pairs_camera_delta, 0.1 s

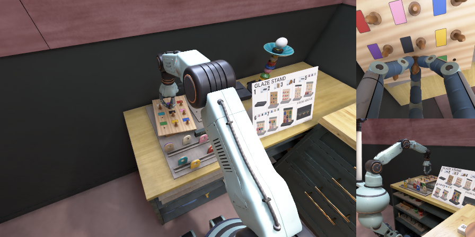R -44 -71 848, 1 68 73, -48 64 -59, 7, tips 0 -12 147, 10 5 147, -10 6 147. Base. Camera 697, 0 -66 -75

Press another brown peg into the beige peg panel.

position x=-32 y=+20 z=-9 rotation rx=+1.0 ry=-2.7 rz=-2.3 grip=-7 thumb thumb_x=+0 thumb_y=+5 thumb_z=-2 index index_x=-6 index_y=-4 index_z=-3 middle middle_x=+6 middle_y=-3 middle_z=-2 | base forward=+0 left=+0 turn_left=+0.0
